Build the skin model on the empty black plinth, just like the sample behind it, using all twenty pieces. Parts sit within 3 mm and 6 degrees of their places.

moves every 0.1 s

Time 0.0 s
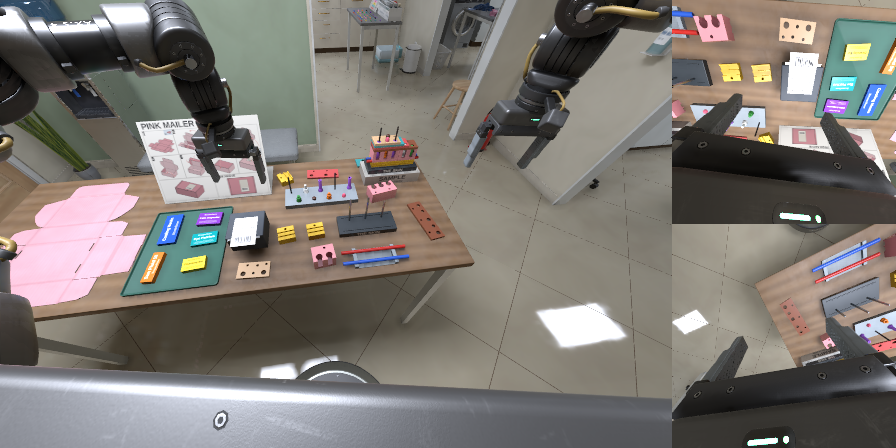C552 R592577357500600500400500504110e617503302 L440594365500600500400500504110e398517322

hold
R500498500 L500498500
R500493500e500494500 L500493500e500494500
R500487499e500487500 L500487500e500487500
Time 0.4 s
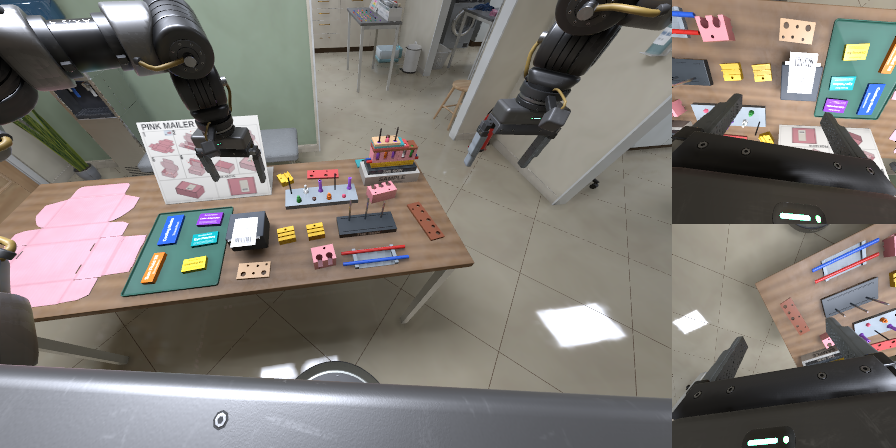C552 R592576357500600500400500504110e617504302 L440593365500600500400500504110e398517322

R500481499e500481500 L500481499e500481500
R500476499e499478500 L500476499e500477499
R500474500e499476500 L500474499e501476499
R500474500e499476500 L500475500e500476500
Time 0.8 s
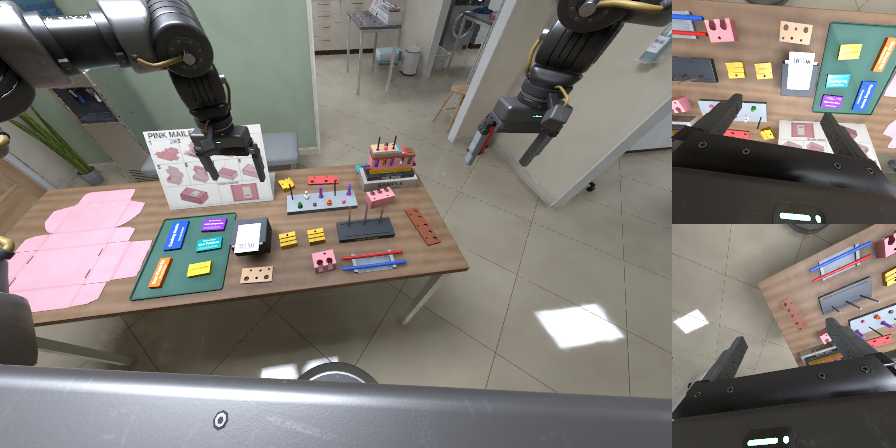C552 R592575358500600500400500504110e617503302 L440592364500600500400500504110e398517322

R500477500e500477500 L500477500e500478500
R500478500e500478500 L500478500e500478500
R500479500e500479500 L500479500e500479500
R500478500e500478500 L500478500e500478500
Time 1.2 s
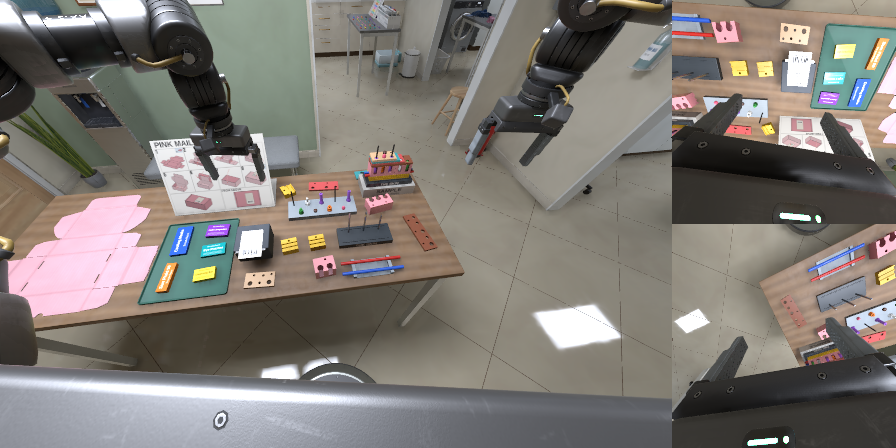C552 R592575357500600500400500504110e617502302 L440592364500600500400500504110e398516322

R500479500e500478500 L500479500e500479500
R500479500e500479500 L500479500e500479500
R500478500e500479500 L500479500e500479500
R500478500e500479500 L500478500e500478500
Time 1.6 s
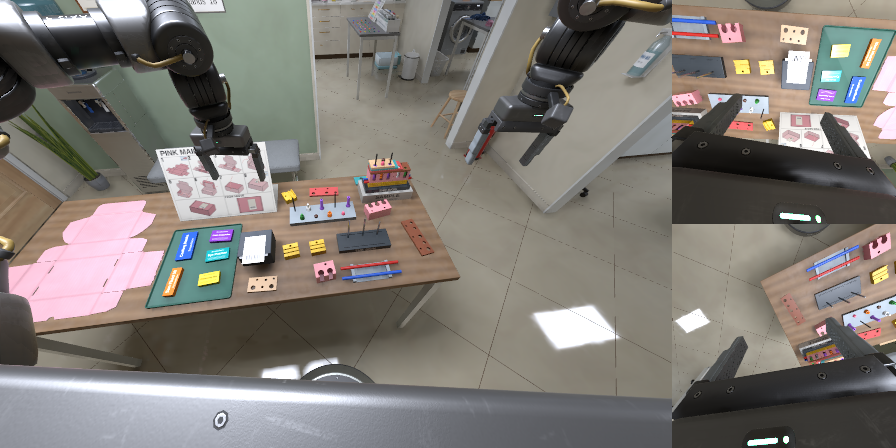C552 R592575358500600500400500504110e617502302 L440592365500600500400500504110e398516322

R500480499e501479500 L500480500e500479500
R500479499e501479500 L500479499e500479500
R500480500e501479500 L500480499e500480500
R500485500e501482501 L500485500e499483501
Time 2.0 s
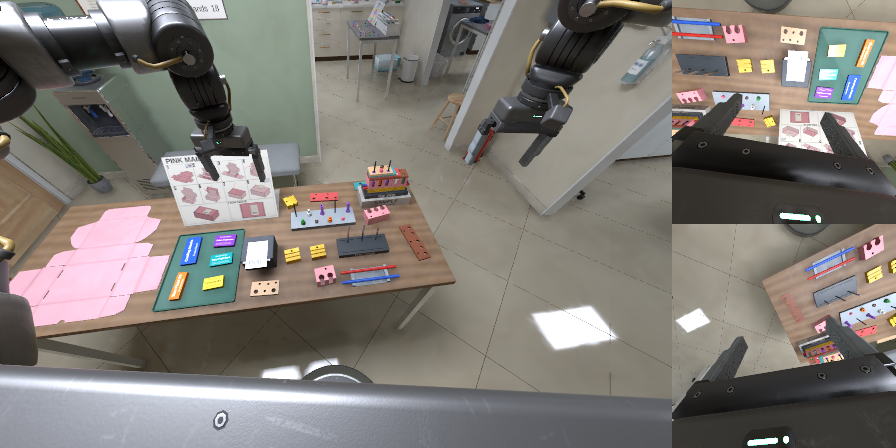C552 R592575358500600500400500504110e617503302 L440592365500600500400500504110e398517322

R500492500e501489501 L500492500e499489501
R500498500
hold
hold
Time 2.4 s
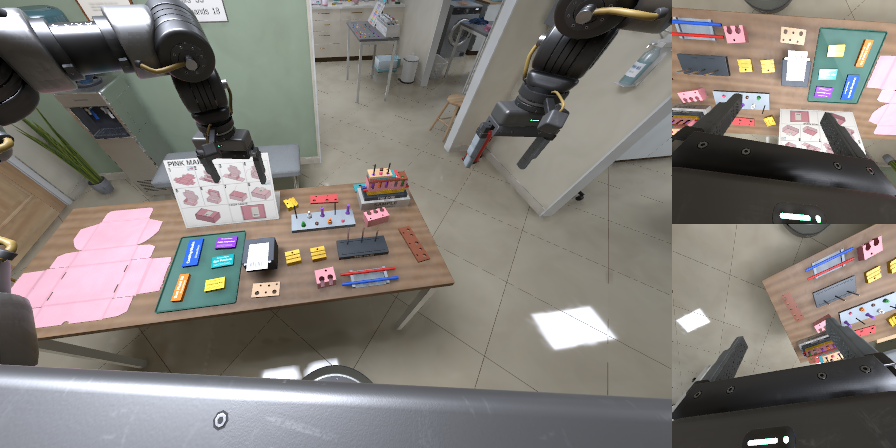C552 R592577357500600500400500504110e617503302 L440594364500600500400500504110e398517322

hold
hold
hold
B506500500
B518500500
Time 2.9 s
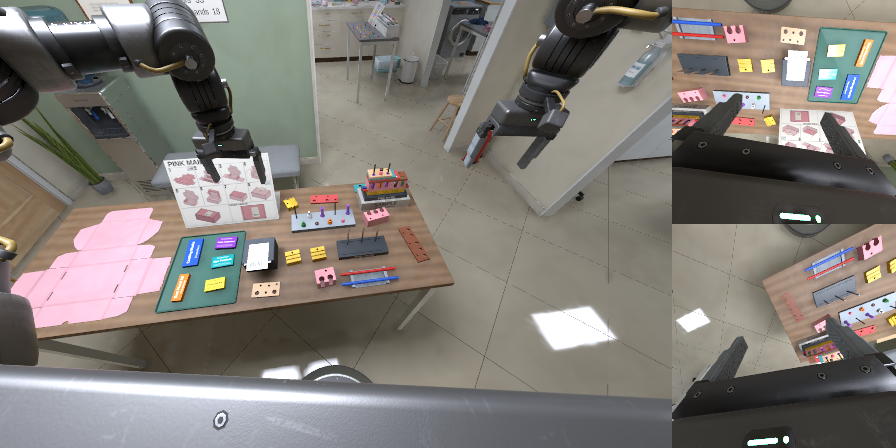C551 R592576358500600500400500504110e617503303 L440593365500600500400500504110e398517323

B530500500
B539500501
B548500501
B555500501
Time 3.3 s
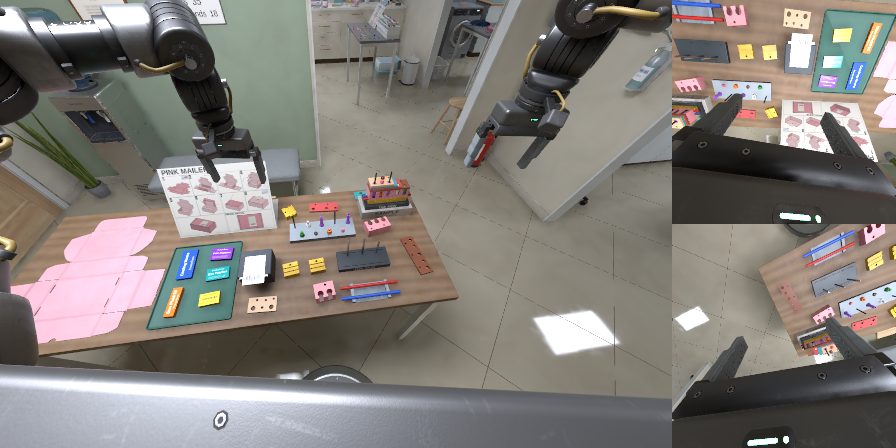C551 R592577358500600500400500504110e617503303 L440594365500600500400500504110e398517322

B558500500
B558500501
B556500501
B550500501
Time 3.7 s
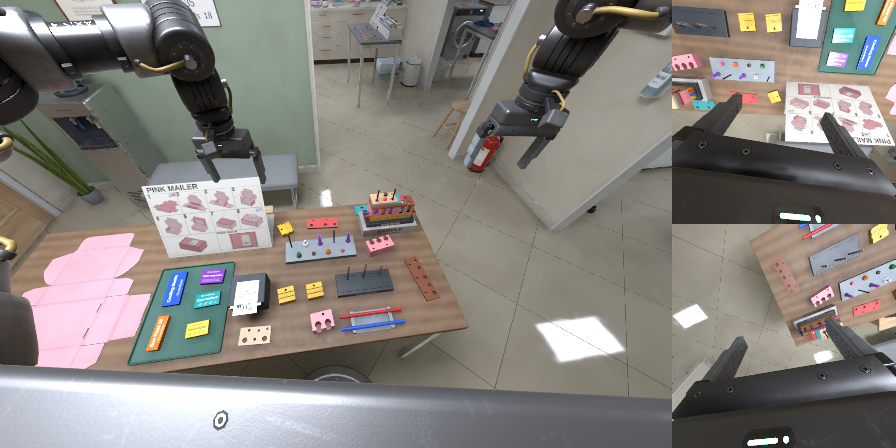C552 R592577357500600500400500504110e617503302 L440594364500600500400500504110e398517322

B541500500
B531500500
B521500500
B508500499
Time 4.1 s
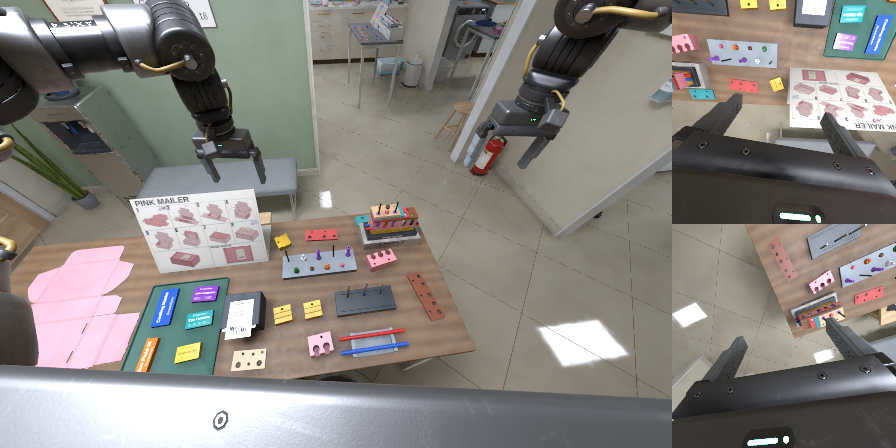C552 R592577357500600499400500504110e617503301 L440594364500600499400500504110e398517320

B501500492
B499500479
R501499497 B500500463
L504500502 B500500450
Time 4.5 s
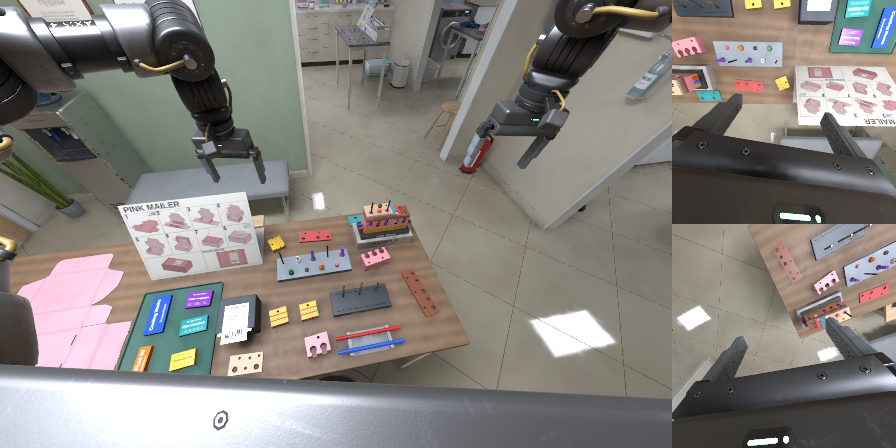C551 R592576358500600500400500504110e618503303 L441594365500600500400500504110e399517323

R505502502 B500500440
B500500434
B500500429
L500498497 B500500429
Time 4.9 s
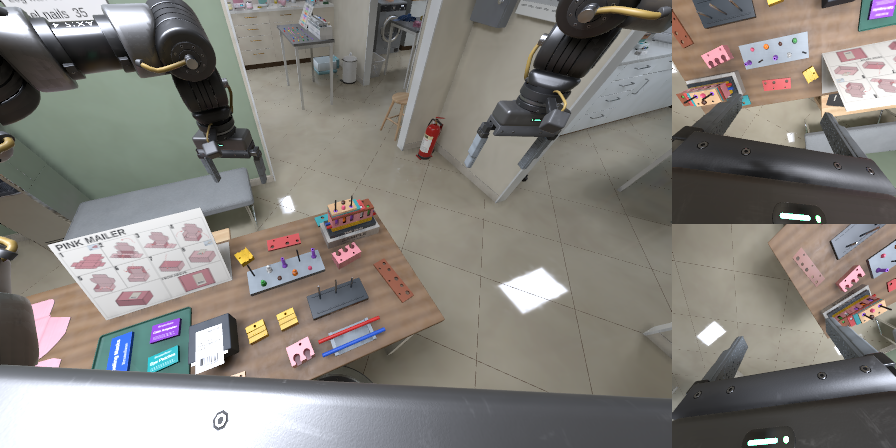C552 R592577357500600500400500504110e617503301 L441594364500600500400500504110e398517321

B500500434
B500500441
B500500452
L498501501 B500500464
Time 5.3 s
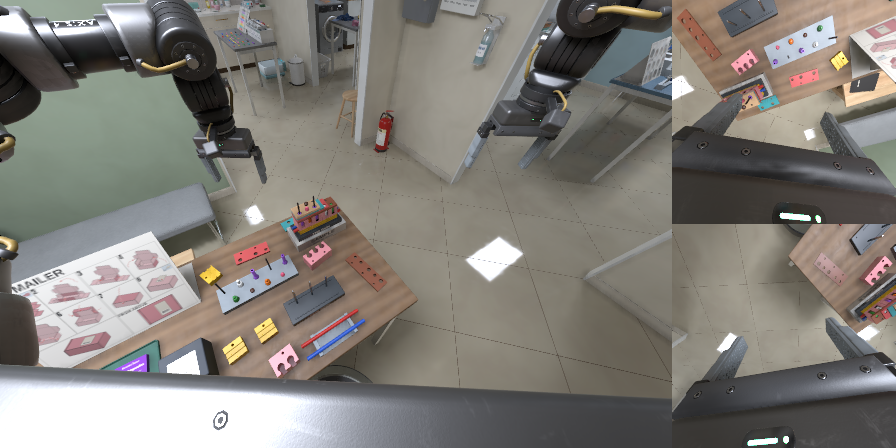C552 R592577357500600500400500504110e617503302 L441593365500600500400500504110e398517322

B500500478
R497499500 L497500499
R496499500 L496500498
hold
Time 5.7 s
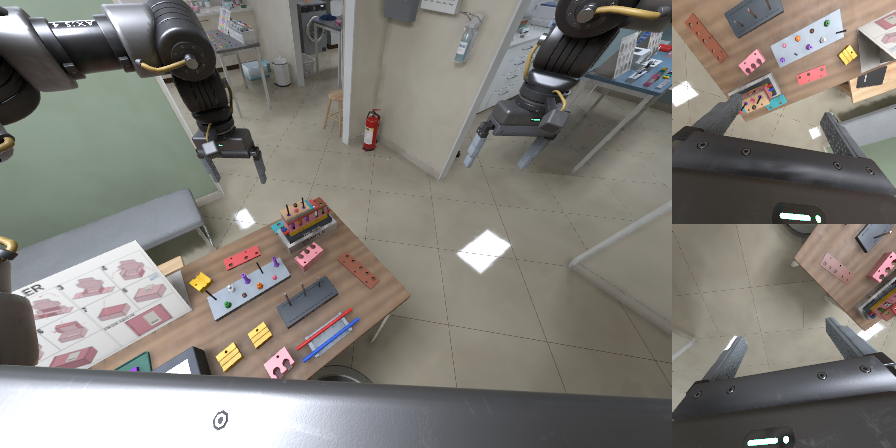C552 R592577357500600500400500504110e617503302 L440594365500600500400500504110e398517322

hold
hold
hold
hold
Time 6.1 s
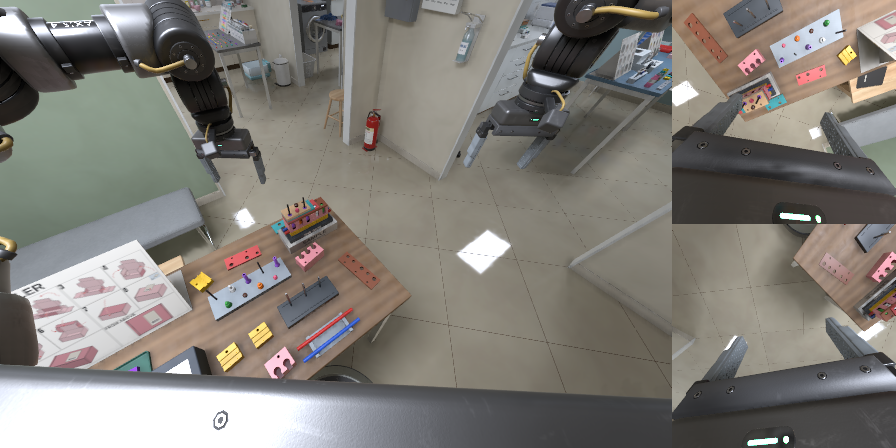C552 R592577357500600500400500504110e617503302 L440594364500600500400500504110e398517322

hold
hold
hold
L498503499500504500500
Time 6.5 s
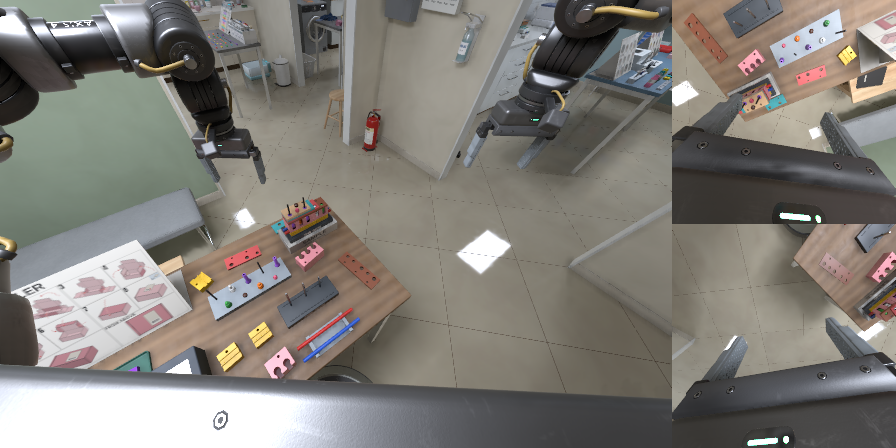C552 R592577357500600500400500504110e618503302 L440594364500600500400500504110e398517322

L496506499501509500497e496497497
L491512498501516500500e492493493
L486516496502522499493e488493491
L481522495502529499500e482500490
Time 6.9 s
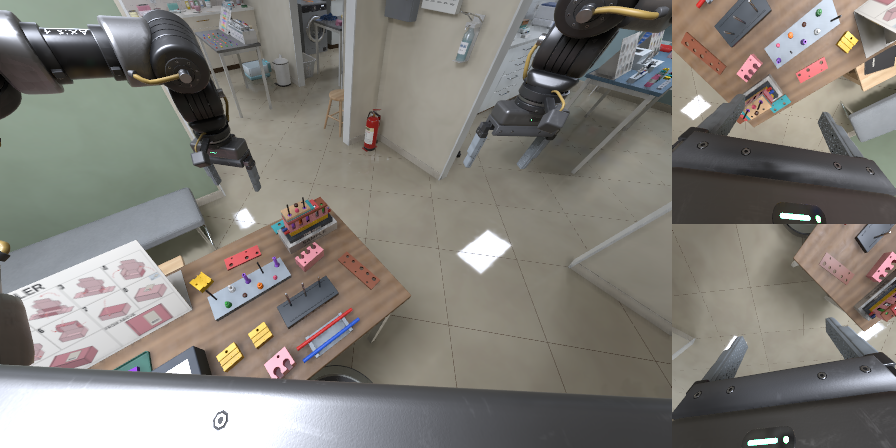C552 R592577357500600500400500504110e617503302 L437598364500600502403500526103e395515320

L479525494503533499497e479507491
L479526494503535498500
L480525494502535498497
L480526494502535498500
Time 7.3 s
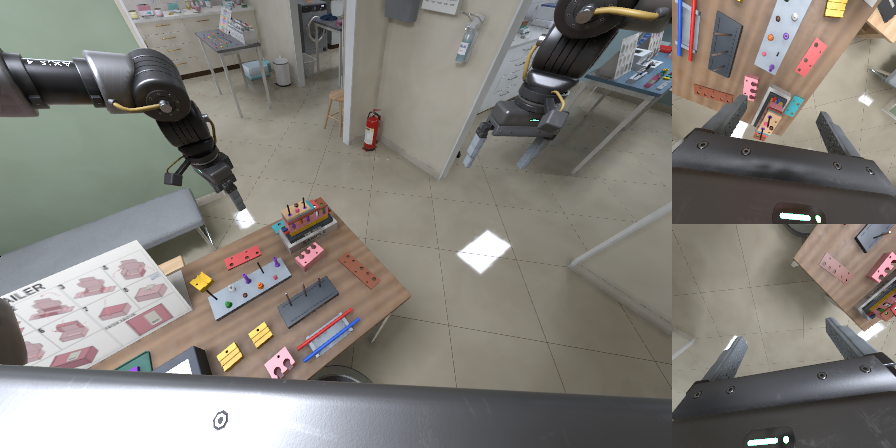C552 R592577357500600500400500504110e618503302 L428609361504600504427500569097e386520316

L480526494502536498496
L480526494502535497500e480520491
L480526494502535497497e481520491
L478527493501536497500e483523492
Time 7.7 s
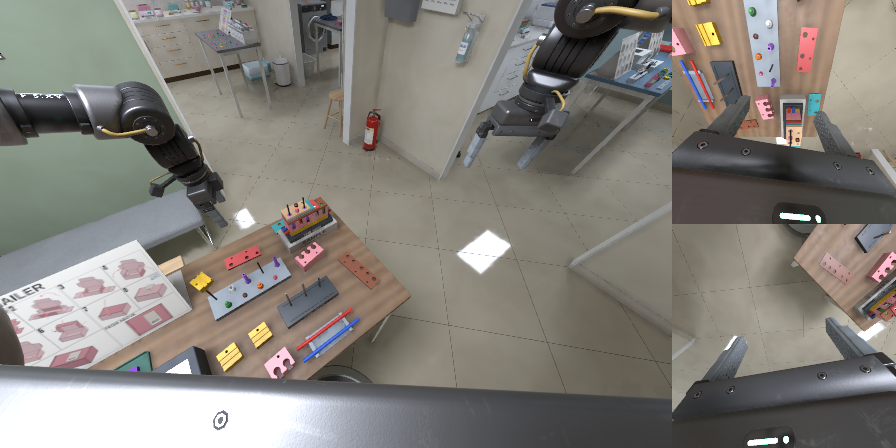C552 R592577357500600500400500504110e617503302 L420620359510599503471500596090e378527312

L479526493501536497497e485523493
L479526493500535497500e489520495
L480526493500535498497e492520497
L480526492500535498500
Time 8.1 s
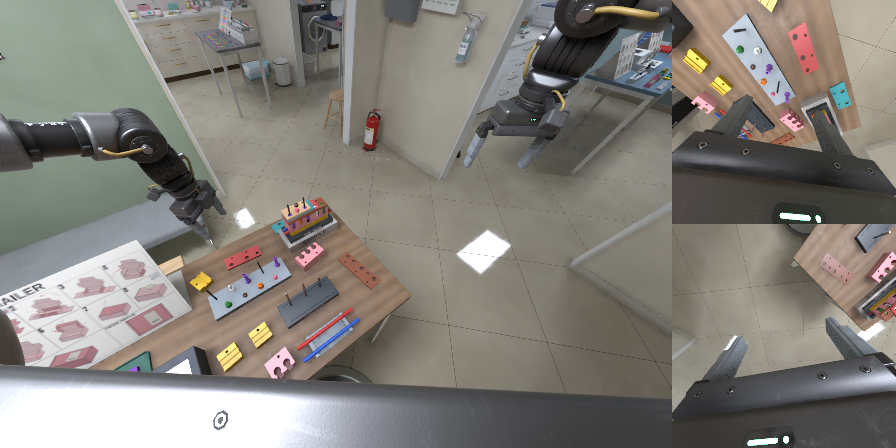C552 R592577357500600500400500504110e617503302 L411631356514599497522500598084e373536310

L479526492499536497497
L479526492499535498500e502518503
L479526492499535498500e503518504
L478526492498536498500e504519506
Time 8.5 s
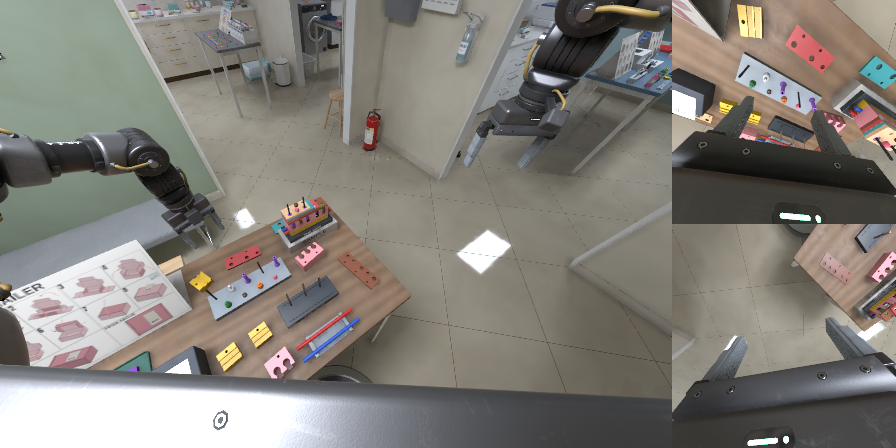C552 R592576357500600500400500504110e617503302 L402642352513598488567500574081e373543311

L478526493498536498500e507518508
L478526492498535499500e507519508
L477525492498535499497e509516508
L477526493497536499497e512518507
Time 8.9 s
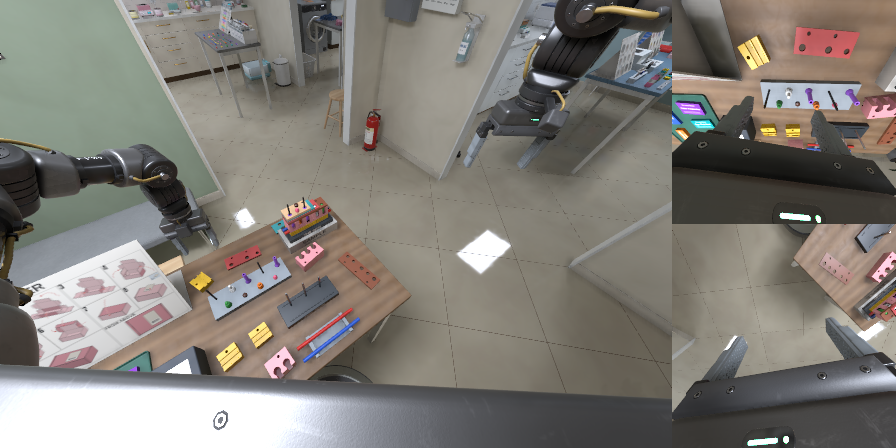C552 R592577357500600500400500504110e617503302 L393654349507597479595500531079e376551314

L477526493497536500500e511521507
L477526493498535500500e508521506
L477525494498535500500e507520504
L478528494498533501500e508521504
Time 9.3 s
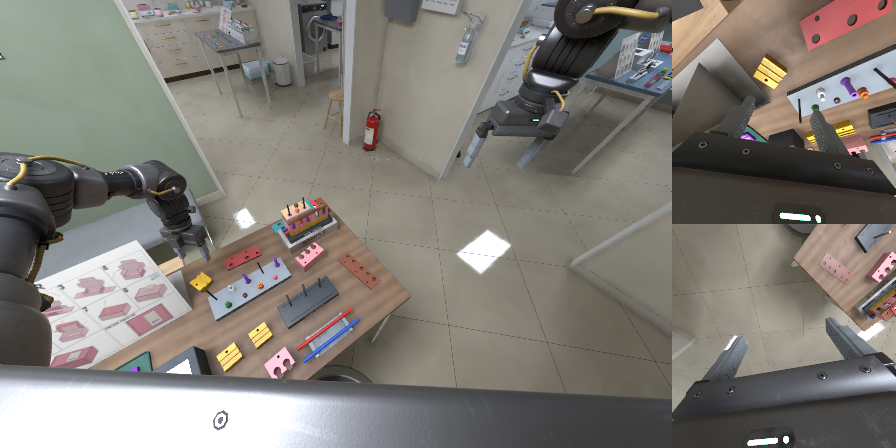C552 R592577357500600500400500504110e617503302 L384663347497597474599499486078e381560317

L481529495498528501500e507523501
L486531497499521501500e508526501
L491534498499514501500
L496533499500507501500
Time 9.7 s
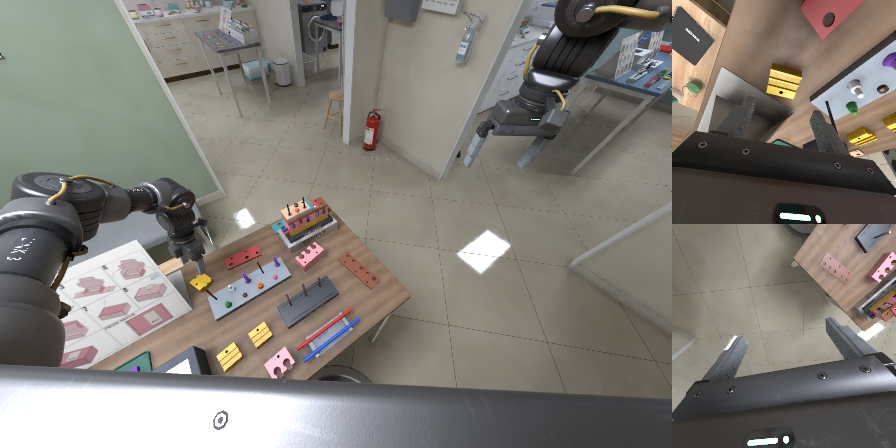C552 R592577357500600500400500504110e617503302 L377678345486596474587499450078e385570318

L499531500
L500524500e511524499
L500517500e508519498
L500509499e504510498
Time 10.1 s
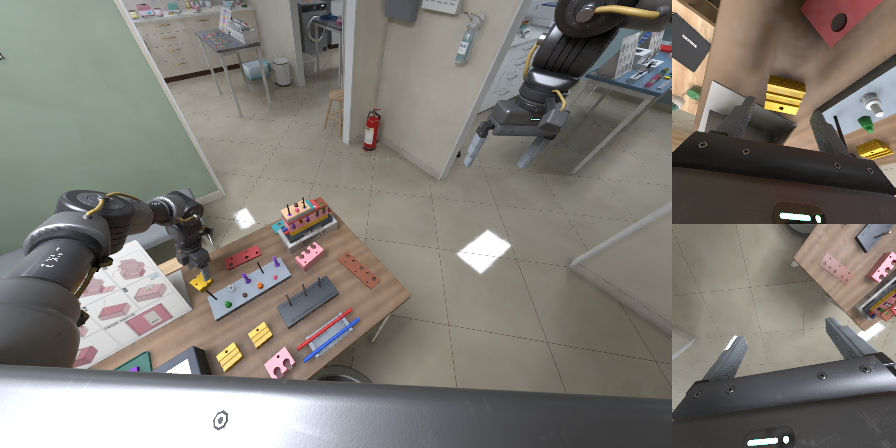C552 R592577357500600500400500504110e617503302 L376688345485596475586500448078e390579318

L500504500
L500501500
hold
L500500500
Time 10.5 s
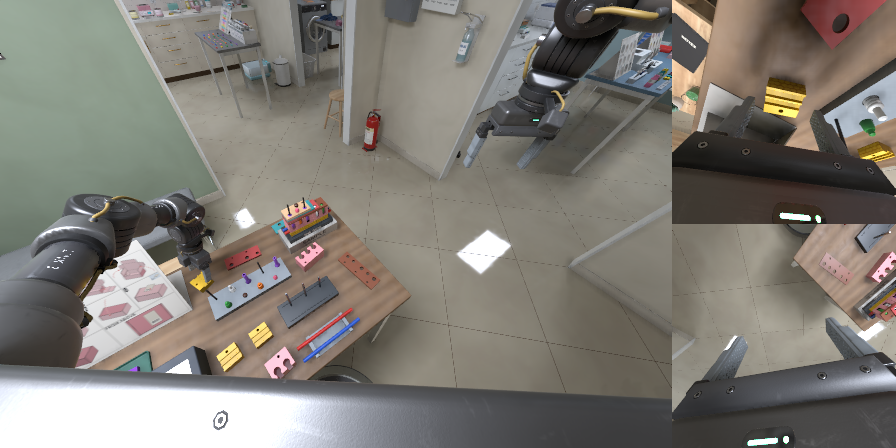C552 R592577357500600500400500504110e617503302 L376690345485596475586500448078e391581318

hold
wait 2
L500504500
L500509500
L500515500
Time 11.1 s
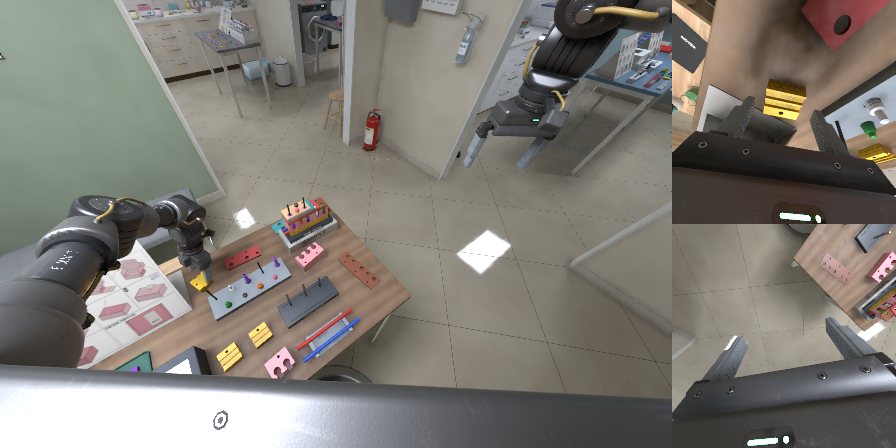C552 R592577357500600500400500504110e617503302 L376691345485596475586500448078e392583318

L500519501
L500519501
L500516501
L500511500
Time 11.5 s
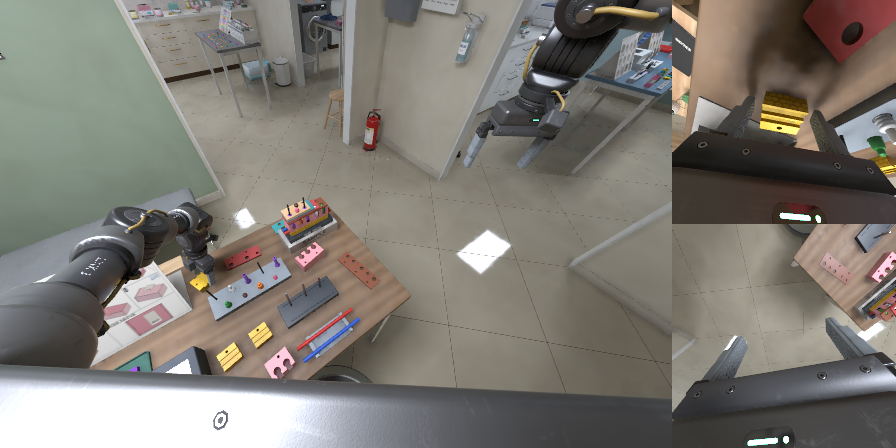C552 R592577357500600500400500504110e617503302 L376699345485596475586500448078e400591318

L500507499
hold
hold
hold
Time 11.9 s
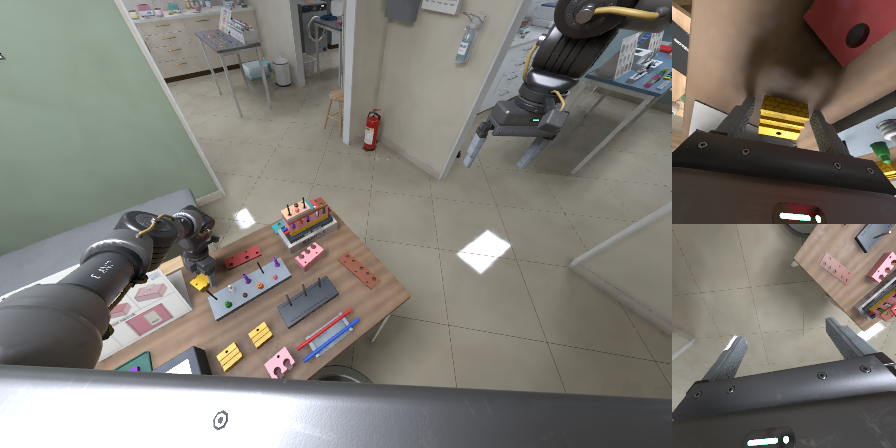C552 R592577357500600500400500504110e617503302 L376701345485596475586500448078e402593317

L500500500500500500470
hold
hold
hold
hold
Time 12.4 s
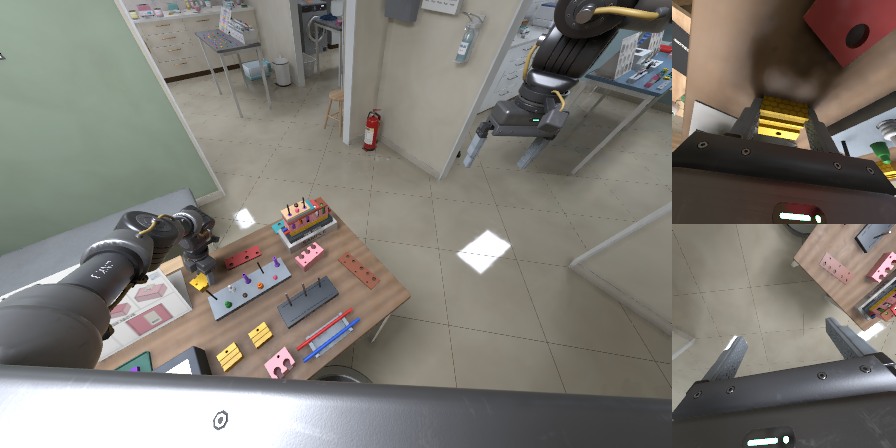C552 R592577357500600500400500504110e617503302 L376701345485596475586500448058e402594317

hold
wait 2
L500496500
L501491500
L505482499500503500500
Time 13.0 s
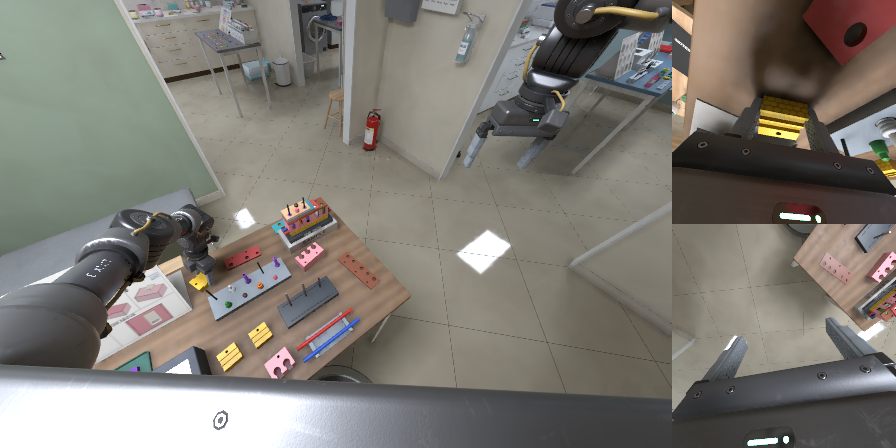C552 R592577357500600500400500504110e617503302 L376699345485596475586500448058e400591317

L511473497500506500500
L518464495500510500500
L525460493499514499500
L531458492499518499500
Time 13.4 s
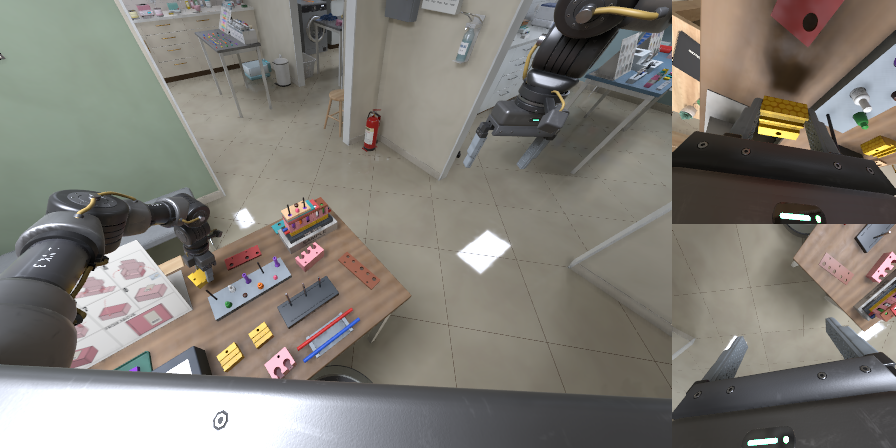C552 R592577357500600500400500504110e618503302 L383686344481596478577501437058e387576317

L535459491499519500500
L539465490499521500500
L542472490499523500500
L546481489499526500500
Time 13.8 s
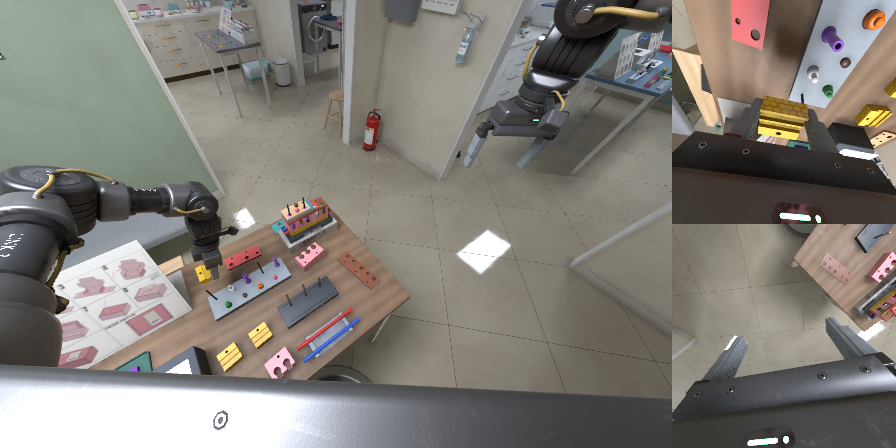C552 R592577357500600500400500504110e617503302 L399671340475596485554501416058e384564319

L550487488499528500500
L552492487499529500500
L553494488500529500500e535499519
L553494488500529500500e540497520
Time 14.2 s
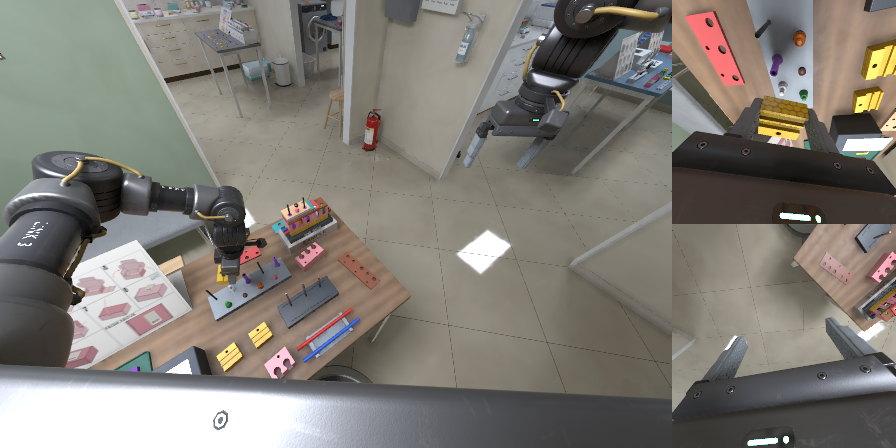C552 R592577357500600500400500504110e617503302 L420667335471596496515500401058e395563325

L555494488500530500500e548494521
L554494487499529500500e552493519
L555494487499530500500e556495516
L555494487500530500500e556498512
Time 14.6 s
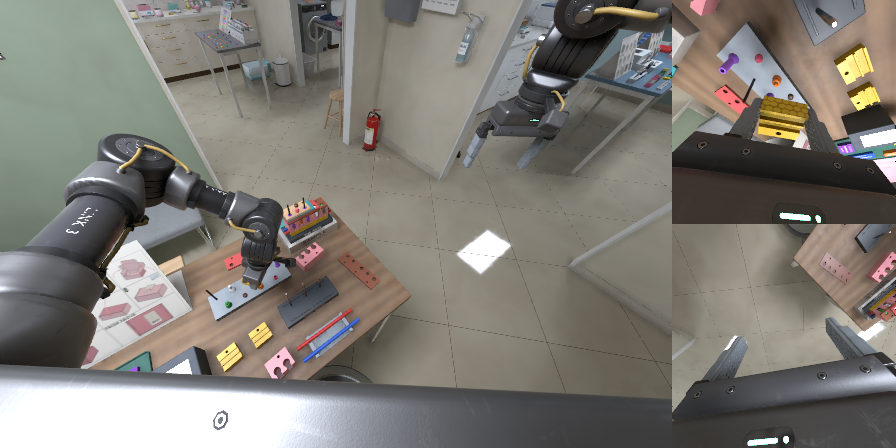C552 R592577357500600500400500504110e617503302 L443664330472596508472500404058e417561333

L555494487500529500500e561491510
L555495487500529500500e563490506
L553496488500529500500
L548498489500526500500
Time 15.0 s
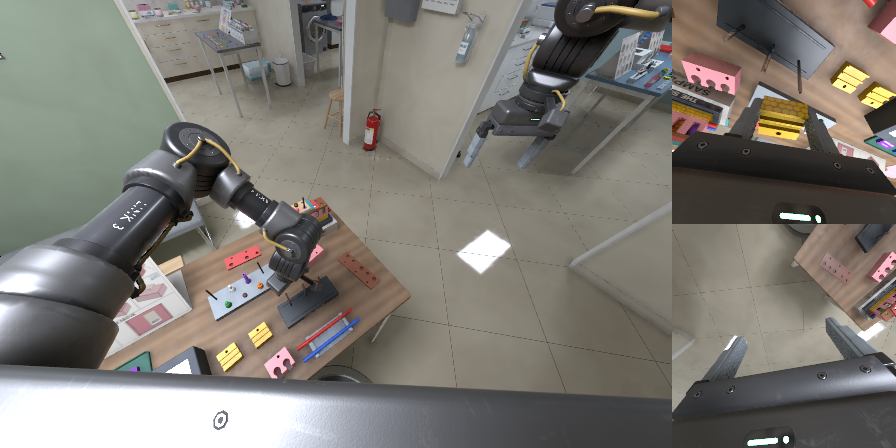C552 R592577357500600500400500504110e617503302 L466662324478595519434500424058e441558336

L540499490500522500500
L527502493500515499500
L516503496500508499500
L507503499500503500500
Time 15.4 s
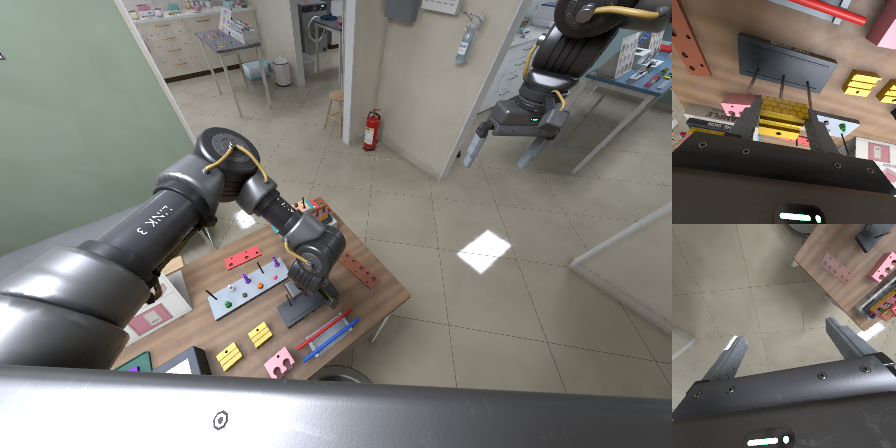C552 R592577357500600500400500504110e617503302 L479663321483596524419500442058e453560334

L502502500500501500500
hold
hold
hold
L500504500
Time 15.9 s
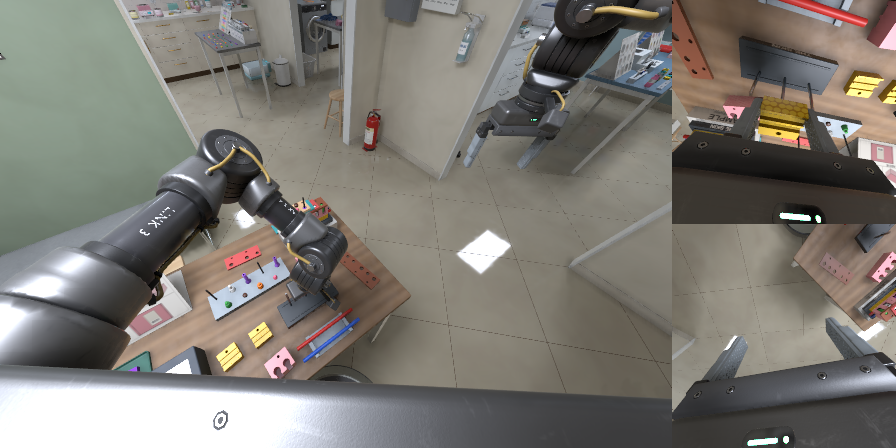C552 R592577357500600500400500504110e617503302 L479663321483596524418500443058e453560334

L500508500
L500511499
L500512499
L500511500
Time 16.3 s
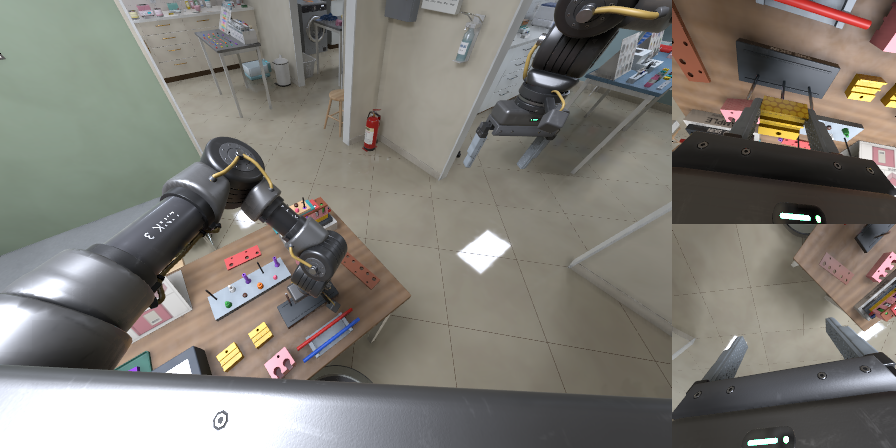C552 R592577357500600500400500504110e617503302 L479668321483596524418500443058e453564334

L500511500
L500514499
L500519500
L500522500500501500500
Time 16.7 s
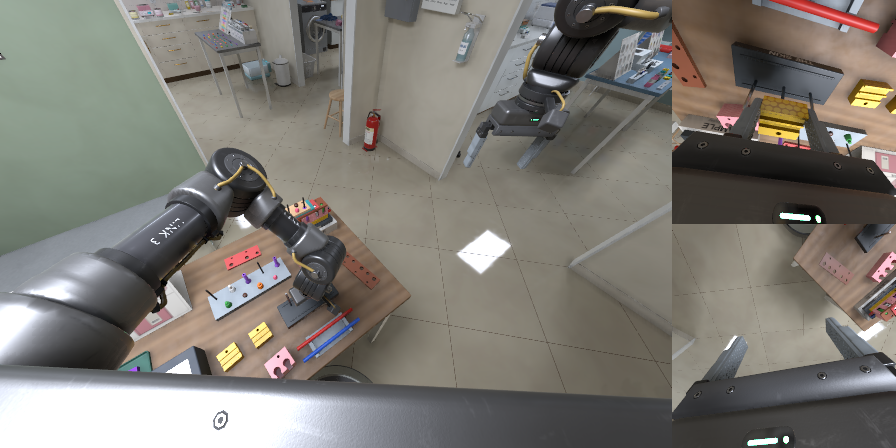C552 R592577357500600500400500504110e617503302 L479674321483596524418500443058e453569333

L500523500
L500524500e496523494
L500524500e492526493
L500523499e493525493
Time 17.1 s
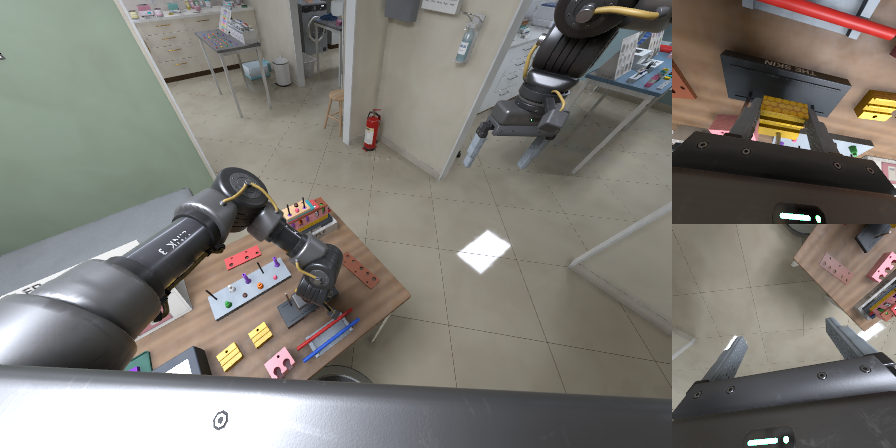C552 R592577357500600500400500504110e617503302 L479684321483596524418500443058e452579330

L500523500e492525492
L500521500e491524492
L499519500e493520492
L500513500
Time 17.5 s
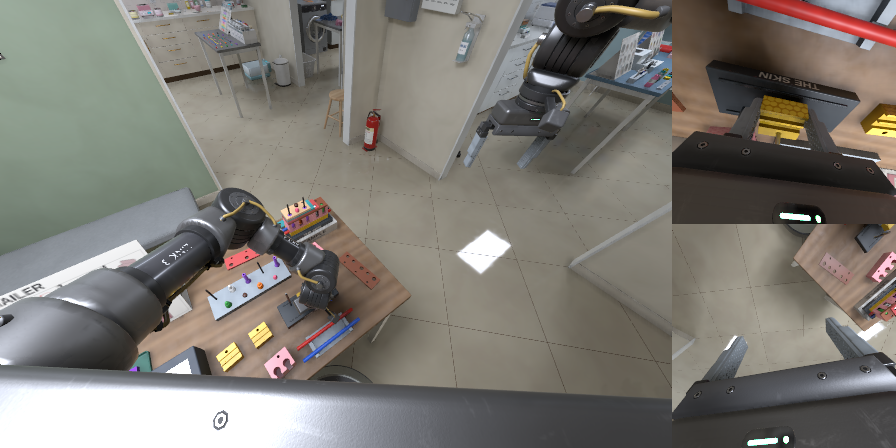C552 R592577357500600500400500504110e617503302 L479693321483596524418500443058e449588327

L500507500
L500503499
hold
hold
hold
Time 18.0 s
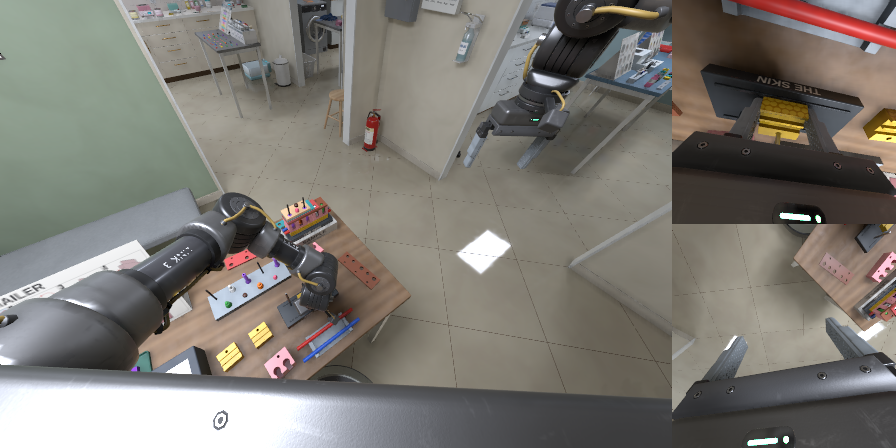C552 R592577357500600500400500504110e617503302 L479695321483596524418500443058e449589326

L500500500500500500514
hold
hold
hold
hold
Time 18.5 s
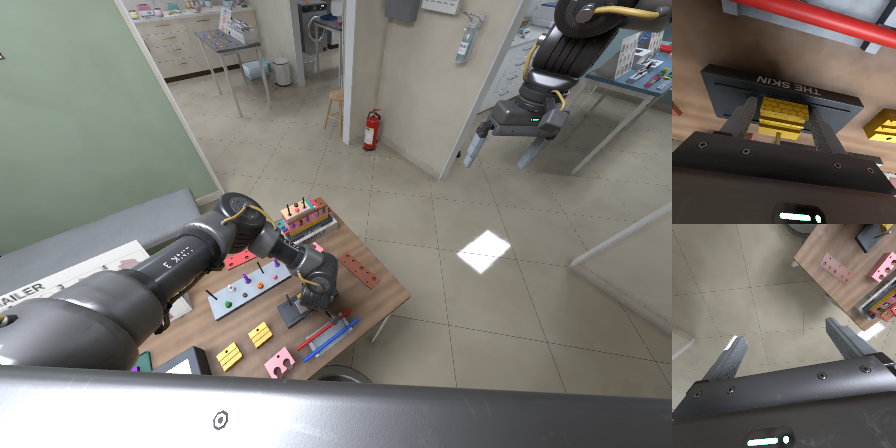C552 R592577357500600500400500504110e617503302 L479695321483596524418500443072e449589326

hold
L500496500
L500491500
L500483500
L500476500
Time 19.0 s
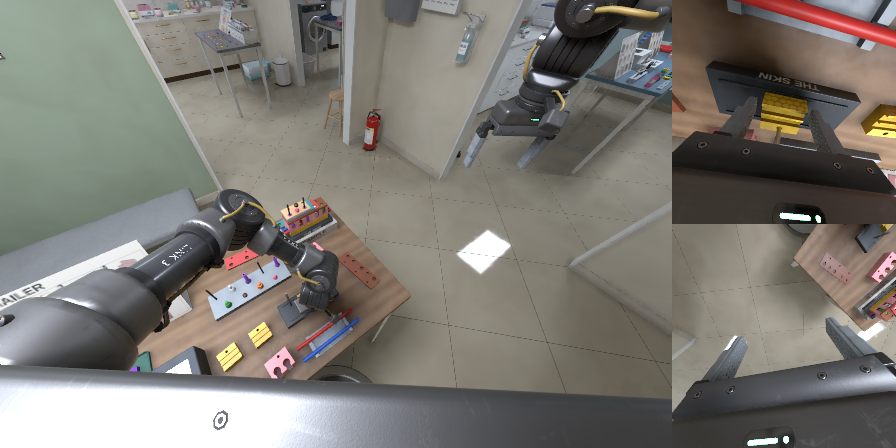C552 R592577357500600500400500504110e617503302 L480691321484596524418500443072e449587327

L499470500
L499465499500499500500
L496463497499495499500e503466511
L491463494497490499500e500461512
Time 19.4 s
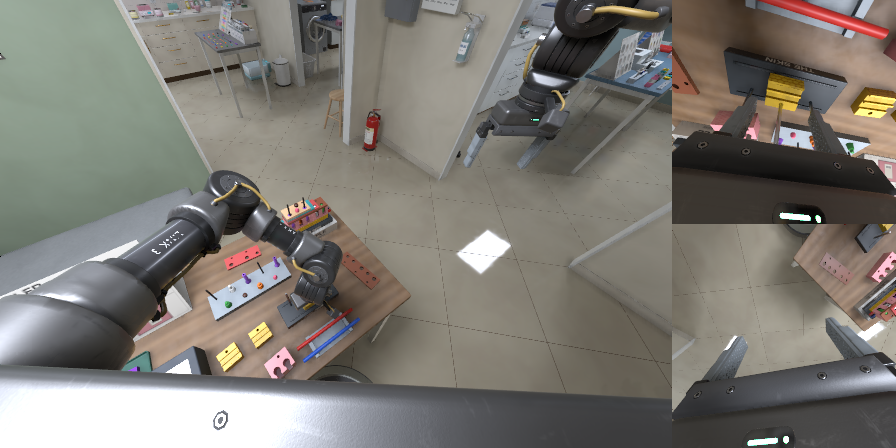C552 R592577357500600500400500504110e617503302 L479678321484596524419501441072e448577331

L484466489496483497500e492460511
L478473484495477495500e478468509
L473481481494471494500e465480506
L471489479494468492500
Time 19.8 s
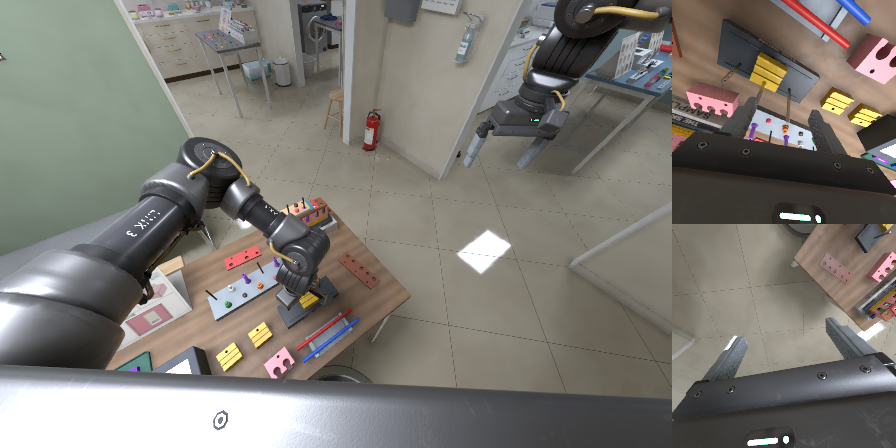C552 R592577357500600500400500504110e617503302 L471666315485598512441501419072e440564335

L469495478494467491500
L470500479496467491500
L472507480497467491500
L472513480498467490500
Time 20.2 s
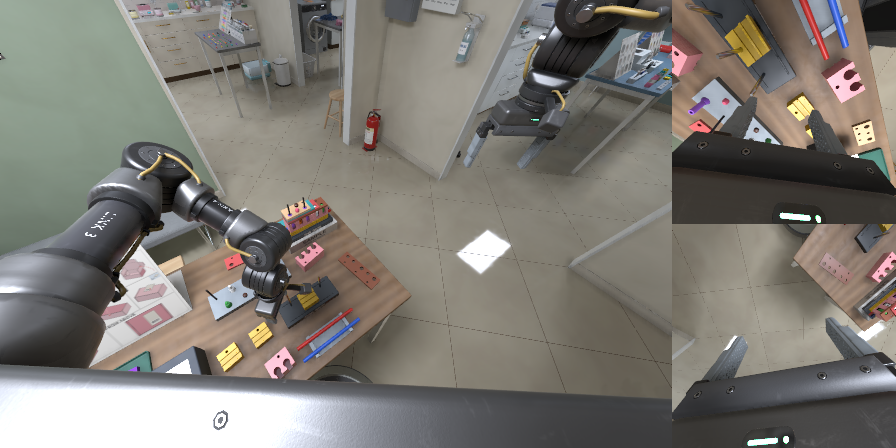C552 R592577357500600500400500504110e617503302 L459666306495600501486500401072e416566332

L472521481500467490500
L472527481501467490500
L472531481502467490500e433530454
L472532483504468490500e435528445
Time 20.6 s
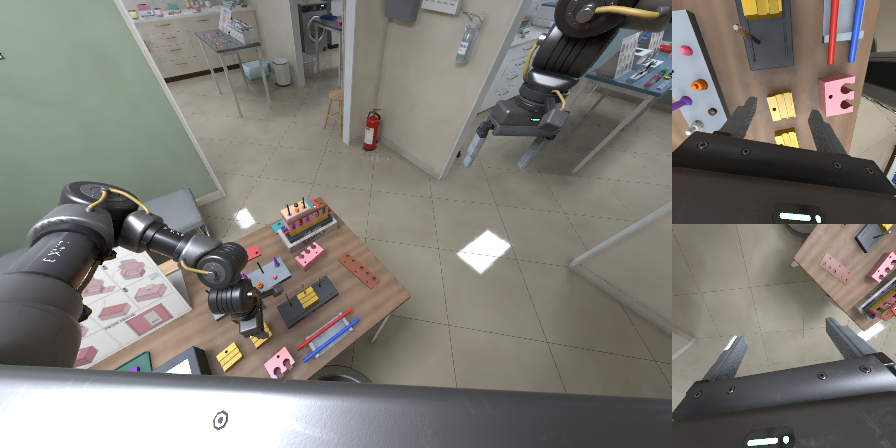C552 R592577357500600500400500504110e617503302 L447676298509600503534499406072e389578318

L474531485505472492500
L479527489504478494500
L486520493503485496500
L493514497502492497500
